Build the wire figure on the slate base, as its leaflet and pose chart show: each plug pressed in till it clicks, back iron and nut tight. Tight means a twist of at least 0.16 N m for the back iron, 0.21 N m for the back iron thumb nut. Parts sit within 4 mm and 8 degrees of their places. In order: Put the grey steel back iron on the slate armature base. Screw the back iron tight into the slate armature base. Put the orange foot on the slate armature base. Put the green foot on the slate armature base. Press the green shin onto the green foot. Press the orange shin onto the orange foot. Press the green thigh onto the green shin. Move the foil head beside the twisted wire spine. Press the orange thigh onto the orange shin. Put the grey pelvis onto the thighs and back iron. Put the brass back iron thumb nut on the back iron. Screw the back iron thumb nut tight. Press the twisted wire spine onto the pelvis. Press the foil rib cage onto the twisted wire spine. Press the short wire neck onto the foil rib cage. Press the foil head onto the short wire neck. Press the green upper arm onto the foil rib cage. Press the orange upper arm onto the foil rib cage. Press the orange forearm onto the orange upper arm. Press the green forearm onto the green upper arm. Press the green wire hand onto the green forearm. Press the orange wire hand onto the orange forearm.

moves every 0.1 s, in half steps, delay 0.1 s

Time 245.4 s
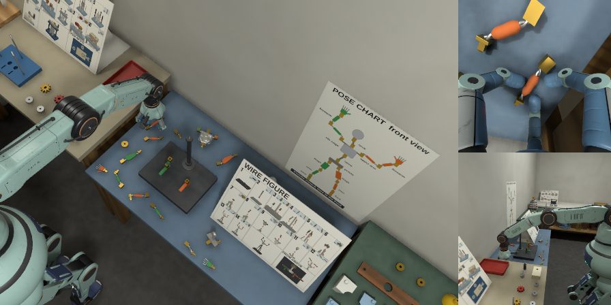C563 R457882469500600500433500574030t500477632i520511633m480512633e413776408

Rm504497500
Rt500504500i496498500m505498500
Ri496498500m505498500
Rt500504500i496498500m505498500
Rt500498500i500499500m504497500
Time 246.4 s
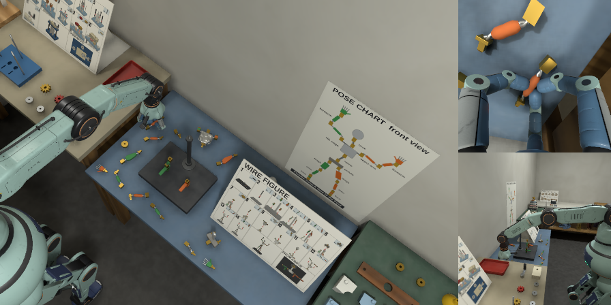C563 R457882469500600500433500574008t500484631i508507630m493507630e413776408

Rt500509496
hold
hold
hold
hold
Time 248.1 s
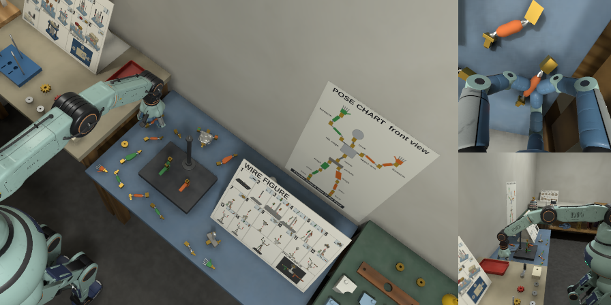C563 R457877469500600500433500574008t500485631i508507631m493507631e413772408

hold
hold
hold
R496482483501512510500
R492466463504528521500
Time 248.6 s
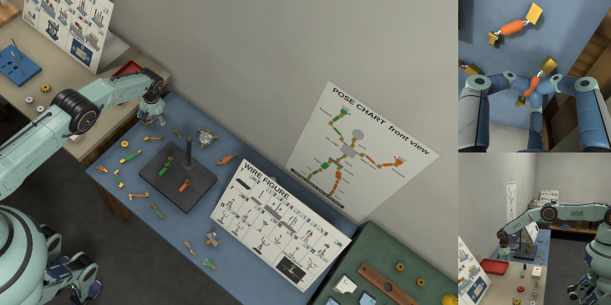C563 R457873468497600500436498576008t500485631i508507631m493507631e414766408

R486462444507544531500
R482464429507558541500
R481460421509566547500
R479458417508572549500
R478458415508572551500
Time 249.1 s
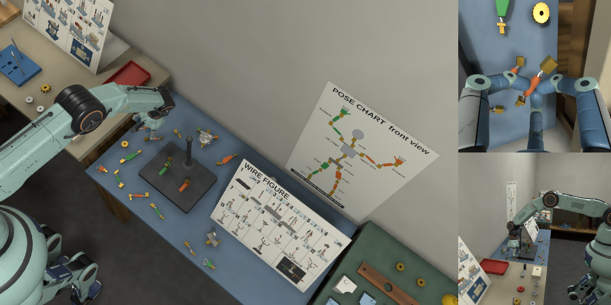C563 R451863450467592518488477597008t500485631i507507631m493507631e425746396

R476460413508572553500
R480468409510572555500
R484476412514570554500
R496482413518570552500
R507486418521570549500
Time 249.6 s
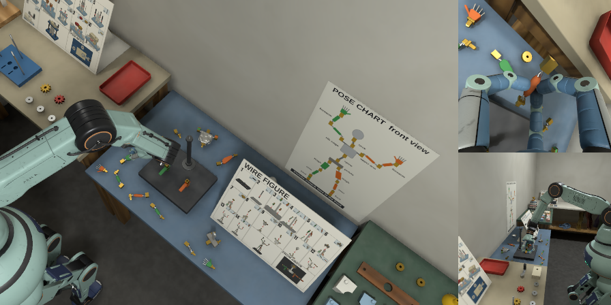C563 R446855430452570553555477581008t500485631i507507631m493507631e434737380

R521492422523572543500
R534496427526576537500
R546500429527578531500
R556502434527578525500
R564506435528580515500
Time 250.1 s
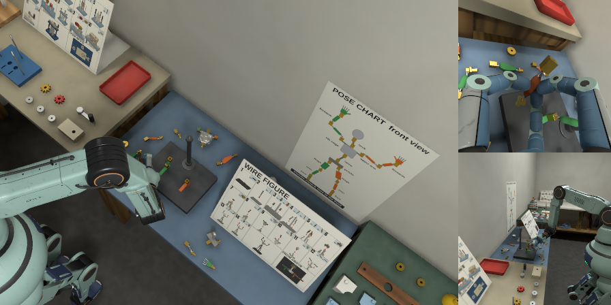C563 R455852410484539590597492521008t500485631i507508630m493507631e446742358

R572510438527582507500
R584510451527580493500
R590504470522574480500
R584492504517560474500
R572480536513542471500
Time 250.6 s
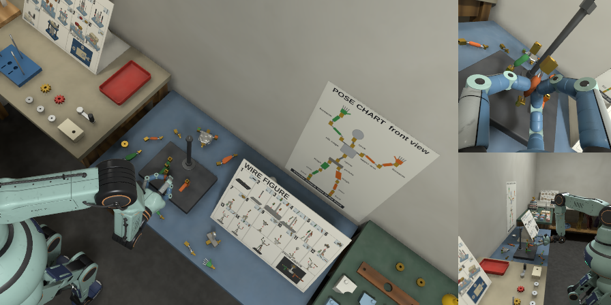C563 R479853397549515586587492451007t500485631i507508630m493507631e450756350

R560482543511526475500
R546490535508516483500
R526496521
R507498511502502496500
hold
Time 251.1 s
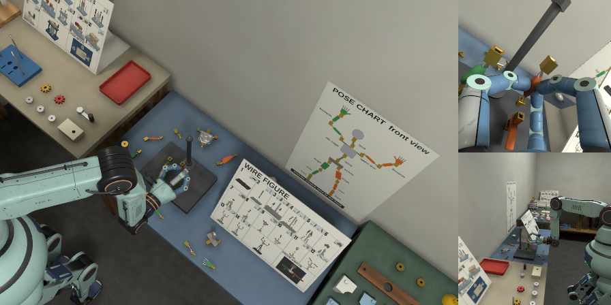C563 R492849404565500576575484436007t500485631i507508630m493507631e447762362

hold
hold
hold
R507502493
R514504483498502502500
R514506480
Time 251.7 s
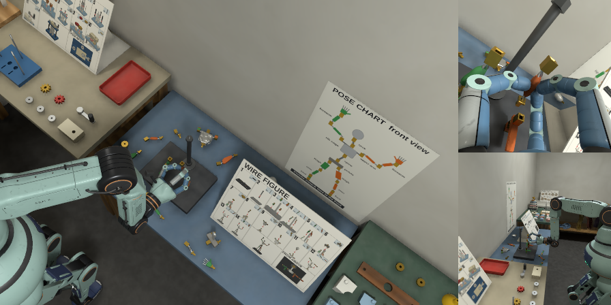C563 R492849404565499576575483436007t500485631i507508630m493507631e447763362

R512506485
R507506491
R502504496
R500504500
hold
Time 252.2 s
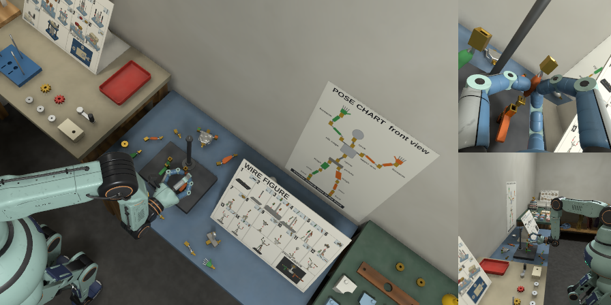C563 R495851400566501575575483435007t500485631i507508630m493507631e448764359

hold
hold
R498502500500500502500
R498506498
R500510498
R500514500
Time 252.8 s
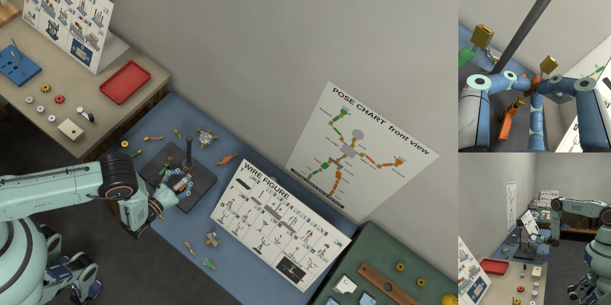C563 R494852400566501575575484435007t500485631i507508630m493507631e448764359

R500514500
R500512500
R500512500
R498512500
hold
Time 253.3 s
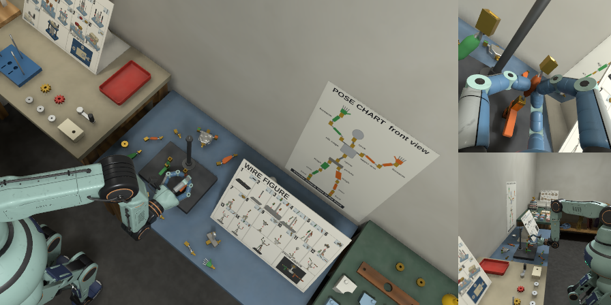C563 R495855400566501576575484435007t500485631i507508630m494507631e448768359

R500504500
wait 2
R500500500
R500498500
hold
R500498500
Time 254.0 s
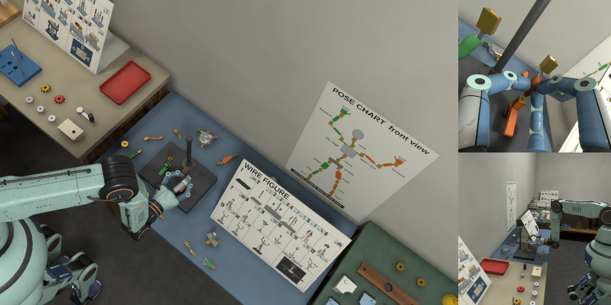C563 R494855400566501575575484435007t500485631i507508630m494507631e448768359

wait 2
Rt500507496i494494494m505494494
Rt500503498i500497498m500497497
Rt500499501i506500502m494500501
Rt500498501i508501502m492501502
Rt500498502i509501503m492501503
Ri508501502m493501502
Rt500499501m495500502
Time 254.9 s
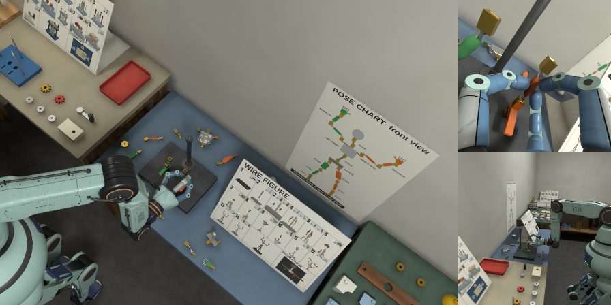C563 R494855400566501576575484435016t500483632i513509632m487508632e448768358

Ri501500500m497500500
R495500493i498500500m501500500
R488500485
R486500484
R491500491
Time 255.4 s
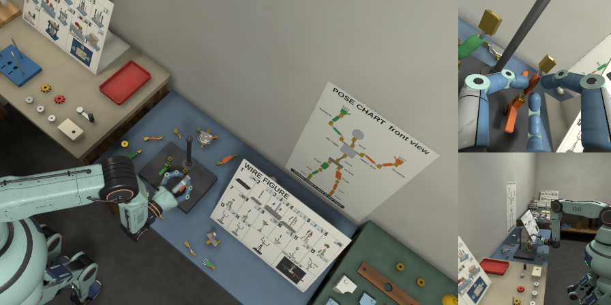C563 R493855398566501575575484435020t500482633i515509633m485509633e449768357

R498500498
hold
hold
R476494485496496504500t500491500i509505500m491505500
R446486476489488511500
R422474499477472522500
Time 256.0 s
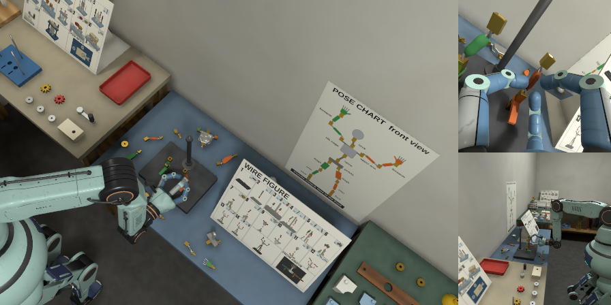C563 R490855397565503576575484436022t500481633i516509633m484509633e449766356

R406466532467454528500t500497499
R403476557458440529500
R409492572453430525500
R423506572448424512500
R439512561448422500500
